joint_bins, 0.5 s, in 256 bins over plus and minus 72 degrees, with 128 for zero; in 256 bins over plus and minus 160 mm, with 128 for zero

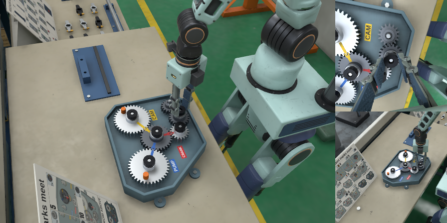R joints -12 9 -20 145 6 26 -127, 299 -32 101, 0 0 -100, -91 -41 1, 33. Torso joints 405. Base. Camera 605 551 828, -27 -60 -75, -94 34 7

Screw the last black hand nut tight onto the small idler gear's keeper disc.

128 128 128 128 128 128 128 34 128 128 128 128
